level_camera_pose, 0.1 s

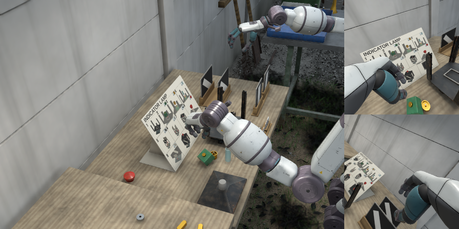R 295 932 1930, -43 90 -1, -90 -43 -1, 53, tips 22 22 153, 33 94 155, 9 95 154. L 59 1096 1402, 12 96 24, 80 5 -60, 17, tips 21 -39 153, 34 -77 155, 9 -77 154. Base. Camera 2029, -4 57 82, 100 6 0
R574733732457590499410457499053t500500500i500500500m500500500 L515774601512596524580505440017t500500500i500500500m500500500 B500500500

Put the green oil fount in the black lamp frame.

L515779599518595527575505434021t500503500i500498500m500498500
